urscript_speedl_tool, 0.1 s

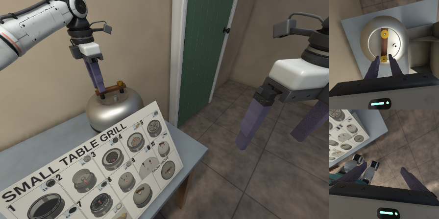R 230 238 192, 0 100 0, 99 0 16, 128. L -260 280 485, 0 100 0, 69 0 -72, 34. Base. Camera 550, 0 63 77, 100 0 0

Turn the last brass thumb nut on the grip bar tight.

speedl(in_tool([0.000, 0.000, 0.000, 0.00, 0.00, 0.00]), a=5) # right
rq_move(0) # right
speedl(in_tool([0.000, -0.003, 0.007, 0.00, 0.02, -1.92]), a=5) # left
rq_move(187) # left
set_base([0.000, 0.000, 0.00])
